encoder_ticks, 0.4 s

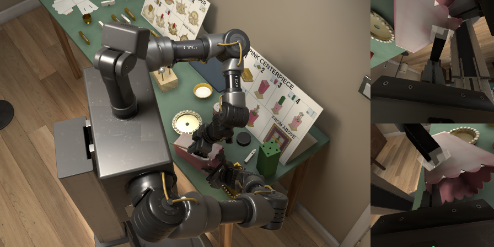R joints 57 -1 -129 71 -9 23 -139, 281 123 46, -48 67 -56, 82 58 0, 2. L joints 76 12 -123 113 -68 9 -15, 238 166 152, -54 20 -82, -40 -91 4, 3. Torso joints 925. Base. Camera 91 -679 1565, 9 56 -82, 97 -24 -6
2699,2037,576,2860,1949,2311,471,2,2917,2179,653,3333,1273,2146,1879,3,925,0,0,2048

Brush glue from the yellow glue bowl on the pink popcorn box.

2698,2038,577,2859,1950,2314,472,0,2876,2228,606,3376,1274,2054,1877,0,925,0,0,2048
